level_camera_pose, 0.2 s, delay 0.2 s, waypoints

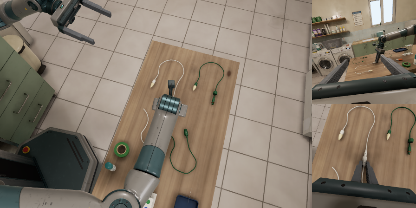R 61 907 351, 8 94 33, 97 0 -24, 15. L -219 657 590, 91 15 -38, -39 4 -92, 128. Camera 1742, 0 92 38, 100 0 0
R515727338508594533597500476015 L445664398591515462461504408128

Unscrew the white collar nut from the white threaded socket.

R515722338502592540600500495000 L459670386587518454453503412052
